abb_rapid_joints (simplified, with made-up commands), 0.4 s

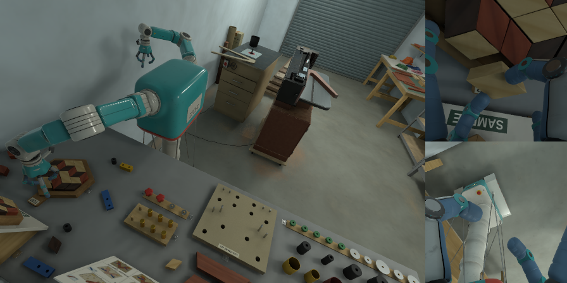R joints 75 77 -51 117 -77 101 37, 393 -309 240, 1 0 -100, -93 -37 -1, 40, tips 0 -27 112, 97 0 108, 0 27 111, -96 0 109. L joints 57 118 -93 104 -72 54 -131, 250 636 71, 0 1 -100, -54 -84 0, 27, tips 0 21 111, 76 0 122, 0 -19 111, -76 0 122. Torso joints 474. Base. Camera -444 938 893, 13 -74 -66, -92 -34 19
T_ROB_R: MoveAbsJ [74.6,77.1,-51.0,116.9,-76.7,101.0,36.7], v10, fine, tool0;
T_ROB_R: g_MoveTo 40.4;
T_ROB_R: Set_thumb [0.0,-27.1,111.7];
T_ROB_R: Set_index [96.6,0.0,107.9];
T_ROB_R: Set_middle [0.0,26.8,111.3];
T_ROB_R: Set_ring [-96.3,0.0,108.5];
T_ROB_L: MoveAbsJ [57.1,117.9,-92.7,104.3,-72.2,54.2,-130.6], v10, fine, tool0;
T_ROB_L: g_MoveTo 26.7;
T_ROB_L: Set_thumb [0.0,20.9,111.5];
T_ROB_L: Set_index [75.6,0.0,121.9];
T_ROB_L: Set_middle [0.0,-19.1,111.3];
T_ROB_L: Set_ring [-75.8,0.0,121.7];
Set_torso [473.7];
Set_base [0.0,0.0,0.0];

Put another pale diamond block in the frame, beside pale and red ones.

T_ROB_R: Set_thumb [0.0,-27.5,111.7];
T_ROB_R: Set_index [96.4,0.0,108.1];
T_ROB_R: Set_middle [0.0,26.9,111.3];
T_ROB_R: Set_ring [-96.4,0.0,108.8];
T_ROB_L: MoveAbsJ [56.5,116.7,-93.1,103.7,-72.6,53.0,-130.5], v30, fine, tool0;
T_ROB_L: g_MoveTo 11.9;
T_ROB_L: Set_thumb [0.0,9.1,104.0];
T_ROB_L: Set_index [75.8,0.0,121.9];
T_ROB_L: Set_middle [0.0,-2.2,100.4];
T_ROB_L: Set_ring [-76.5,0.0,121.9];
Set_base [0.3,0.0,0.0];
